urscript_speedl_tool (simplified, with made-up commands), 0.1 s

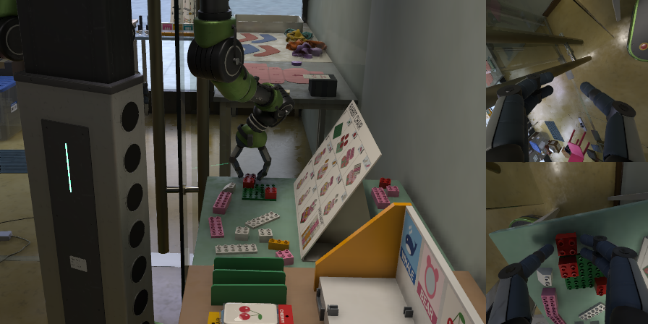R 34 647 1521, 0 100 0, 99 0 -11, 40, tips 0 -29 145, 12 28 146, -12 28 146. L -314 483 1645, 31 85 43, -49 53 -69, 41, tips 0 29 145, 12 -28 147, -12 -28 147. Base. Camera 1436, 1 37 93, 100 -2 0

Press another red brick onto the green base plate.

right: speedl(in_tool([0.001, -0.002, 0.009, 0.00, 0.00, 0.00]), a=5)
right: rq_move(175)
right: set_thumb([0.000, 0.000, 0.000])
right: set_index([0.000, 0.000, 0.000])
right: set_middle([0.000, 0.000, 0.000])
left: speedl(in_tool([0.000, 0.000, 0.000, 0.00, 0.00, 0.00]), a=5)
left: rq_move(172)
left: set_thumb([0.000, 0.000, 0.000])
left: set_index([0.000, 0.000, 0.000])
left: set_middle([0.000, 0.000, 0.000])
set_base([0.000, 0.000, 0.00])
